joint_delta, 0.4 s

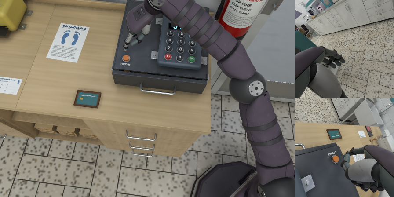R joints -63 -40 -84 36 -49 87 -57, 80 -884 155, -18 -17 -97, 96 -26 -13, 0, tips 34 88 106, 30 118 140, 5 31 67, -8 29 61, -22 31 56. L joints -85 51 -72 78 17 54 20, 581 -67 187, 0 0 -100, -100 0 0, 114, tips 15 24 137, 21 -109 141, 4 -109 141, -13 -110 136, -28 -111 118. Torso joints 412. Camera 398 -449 820, -25 -31 -92, -79 61 1

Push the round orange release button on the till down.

R565495507592531445518500t500500500m500500500r500500500l500499500
